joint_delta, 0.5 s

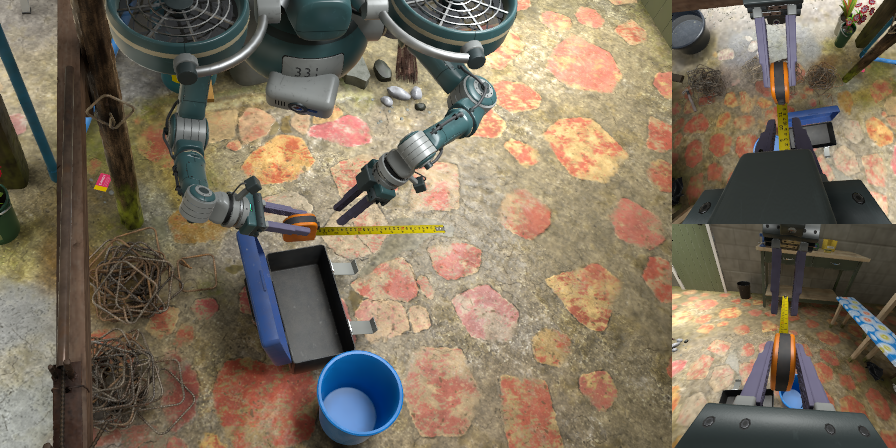R joints 24 13 -2 87 80 -95 110, 361 -42 953, 3 91 -41, 100 -3 0, 30. L joints 71 36 -69 97 93 -76 -34, 360 39 973, -1 -50 -87, -100 0 1, 23. Torso joints 575. Camera 1082 -290 2140, -50 22 -84, 20 97 14

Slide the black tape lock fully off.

R509492489490499498496470 L500500500501498500502500
